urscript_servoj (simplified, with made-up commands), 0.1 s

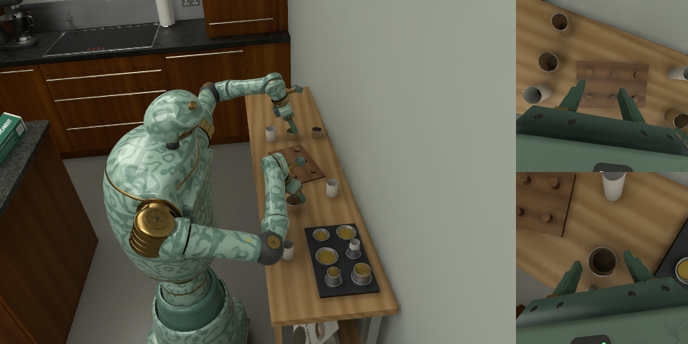R joints 73 -7 -77 95 80 -105 -105, 413 181 71, 29 36 -89, 77 -64 0, 76. L joints 133 100 -111 119 -134 106 0, 399 503 163, 34 9 -94, 26 -97 0, 59. Torso joints 309. Base. Camera 453 -898 1028, -12 78 -62, 99 10 -6
right: servoj([1.2803, -0.1252, -1.3438, 1.6509, 1.3930, -1.8274, -1.8245])
right: rq_move(80)
left: servoj([2.3284, 1.7407, -1.9393, 2.0738, -2.3317, 1.8532, 0.0060])
left: rq_move(117)
set_torso([0.309])
set_base([0.000, 0.000, 0.0000])

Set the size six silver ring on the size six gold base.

right: servoj([1.2789, -0.1245, -1.3440, 1.6503, 1.3912, -1.8256, -1.8256])
left: servoj([2.3618, 1.7407, -1.9728, 2.0720, -2.3406, 1.8591, 0.0036])
